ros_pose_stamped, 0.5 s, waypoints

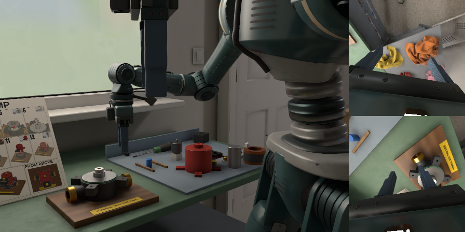R 398 -312 136, 0 0 -100, -14 99 0, 54. L 345 282 365, 0 0 -100, 0 100 0, 110. Base. Camera 369 683 393, -12 -98 -17, -99 12 0
right_pose: {position: {x: 0.3982, y: -0.3119, z: 0.1359}, orientation: {x: -0.072, y: 0.997, z: -0.002, w: 0.002}}
right_gripper: {position: 0.0541}
left_pose: {position: {x: 0.3452, y: 0.2821, z: 0.3647}, orientation: {x: 0.000, y: -1.000, z: 0.000, w: 0.000}}
left_gripper: {position: 0.1100}
base: {forward: 0.0000, left: 0.0000, turn_left: 0.000}

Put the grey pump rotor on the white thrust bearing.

right_pose: {position: {x: 0.2789, y: -0.4610, z: 0.1348}, orientation: {x: -0.152, y: 0.988, z: -0.001, w: 0.004}}
left_pose: {position: {x: 0.3452, y: 0.2823, z: 0.3648}, orientation: {x: 0.000, y: -1.000, z: 0.000, w: 0.000}}
base: {forward: 0.0000, left: 0.0002, turn_left: 0.000}
